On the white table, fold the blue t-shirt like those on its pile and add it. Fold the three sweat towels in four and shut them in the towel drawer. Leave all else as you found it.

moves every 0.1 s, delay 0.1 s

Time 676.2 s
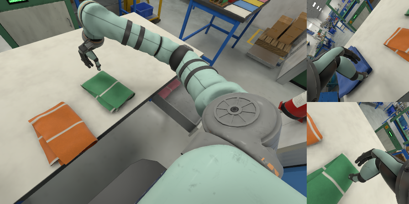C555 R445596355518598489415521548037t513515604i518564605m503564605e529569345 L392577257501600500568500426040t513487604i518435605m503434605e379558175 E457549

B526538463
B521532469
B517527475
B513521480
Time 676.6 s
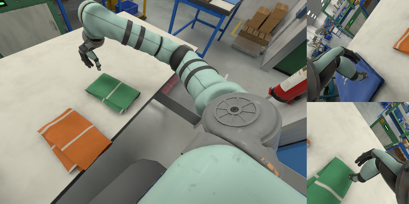C555 R446596355518598489415521548037t513515604i518564605m503564605e529569345 L392577257501600500568500426040t513487604i518435605m503434605e377558176 E457549

B509513487
B504506494
hold
hold
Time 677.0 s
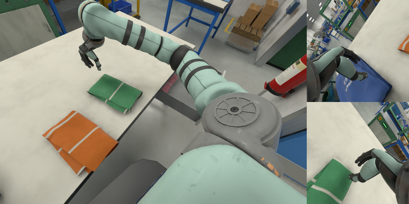C555 R446596355518598489415521548037t513515604i518564605m503564605e530569346 L392577257501600500568500426040t513487604i518435605m503434605e379558175 E457549

hold
hold
hold
hold
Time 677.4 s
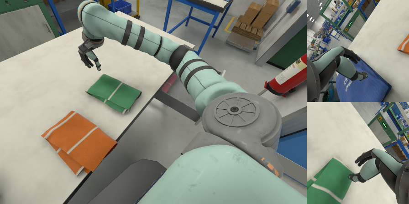C555 R445596355518598489415521548037t513515604i518564605m503564605e528569345 L391577257500600500568500426040t513487604i518435605m503434605e378558175 E457549

hold
hold
R500503500t500496500i500504500m500504500
R499508501501499499500t500491500i500509500m500509500
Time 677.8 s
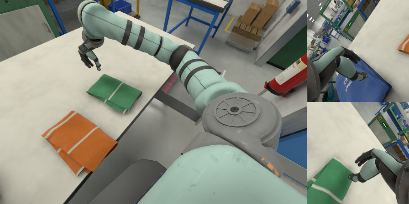C555 R445596355518598489415521548037t513515604i518564605m503564605e528569345 L392577257500600500568500426040t513487604i518435605m503434605e378558175 E457549

R498512502i500508500
R497516503501499498500
R497519503502498498500t500498500
R497521503502498498500
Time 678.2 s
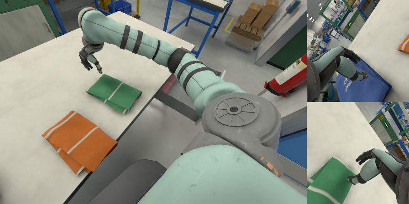C555 R444602356520597491415522547053t513507604i518572605m503572605e527572344 L392577257500600500568500426040t513487604i518435605m503434605e378558175 E457549

R497520503502498498500
R497517503502499499500
R498513502502499499500
R499509501
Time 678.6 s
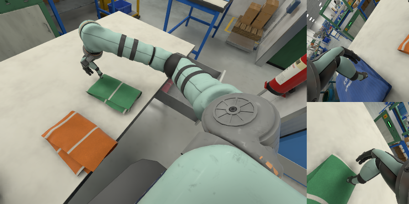C555 R442611358523597494414524545054t513506604i518572605m503573605e525576342 L392577257500600500568500426040t513487604i518435605m503434605e378558175 E457549

R500504501
hold
hold
hold
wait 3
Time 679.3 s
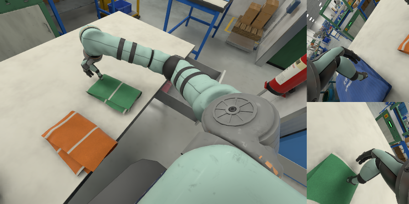C555 R441614358524597495414524545054t513506604i518572605m503573605e524577342 L392577257500600500568500426040t513487604i518435605m503434605e378558175 E457549

hold
R501500500
R501502499
R501505499
R502507499
R502508499
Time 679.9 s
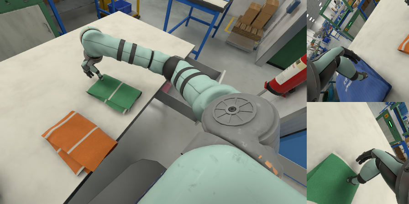C555 R441615358524597495414524545054t513506604i518572605m503573605e524578342 L392577257500600500568500426040t513487604i518435605m503434605e378558175 E457549

R502509499
R502509499
R502508499
R502506499
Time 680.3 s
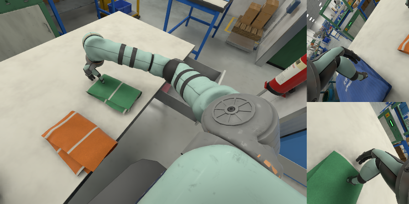C555 R442620358524597495414524545054t513506604i518572605m503573605e525580341 L392577257500600500568500426040t513487604i518435605m503434605e378558175 E457549

R502503499
R501501499
hold
hold
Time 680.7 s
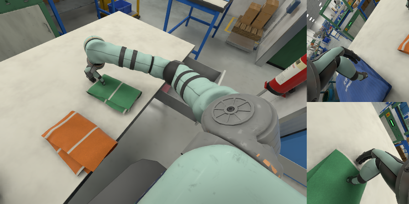C555 R442622358524597495414524545054t512506604i518572605m503573605e525581340 L392577257500600500568500426040t513487604i518435605m503434605e378558175 E457549

R503499499t500504500i500498500m500497500
R504500499500500499500t500506500i500495500m500495500
R504500499499500498500m500495500
R504500498498500497500t500505500i500495500m500495500
